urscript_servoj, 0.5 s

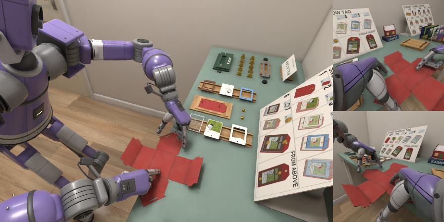R joints 103 59 -80 110 -89 31 -154, 525 -75 4, -14 57 -81, 89 43 15, 69, tips 15 -12 123, 16 101 125, 6 43 75, -10 40 66. L joints 106 49 -71 105 71 -55 50, 573 80 28, -10 -41 -91, -97 24 0, 68, tips 15 12 123, 15 -98 126, 6 -44 74, -10 -40 66. Torso joints 310. Base. Camera 713 -340 581, -26 68 -69, 93 36 0
servoj([1.7963, 1.0236, -1.3916, 1.9125, -1.5459, 0.5490, -2.6905]) # right
rq_move(72) # right
set_thumb([0.015, -0.012, 0.123]) # right
set_index([0.016, 0.101, 0.125]) # right
set_middle([0.006, 0.043, 0.075]) # right
set_ring([-0.010, 0.040, 0.066]) # right
servoj([1.8451, 0.8585, -1.2377, 1.8380, 1.2434, -0.9621, 0.8789]) # left
rq_move(74) # left
set_thumb([0.015, 0.012, 0.123]) # left
set_index([0.015, -0.098, 0.126]) # left
set_middle([0.006, -0.044, 0.074]) # left
set_ring([-0.010, -0.040, 0.066]) # left
set_torso([0.310])
set_base([0.000, 0.000, 0.0000])

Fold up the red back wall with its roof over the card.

servoj([1.7967, 1.0183, -1.3984, 1.9057, -1.5442, 0.5658, -2.6856]) # right
rq_move(112) # right
set_thumb([0.015, -0.011, 0.123]) # right
set_index([0.014, 0.091, 0.127]) # right
servoj([2.0007, 0.4723, -1.2370, 1.1616, 1.4826, -1.2348, 0.6336]) # left
rq_move(64) # left
set_index([0.015, -0.106, 0.124]) # left
set_base([0.000, 0.000, -0.0002])
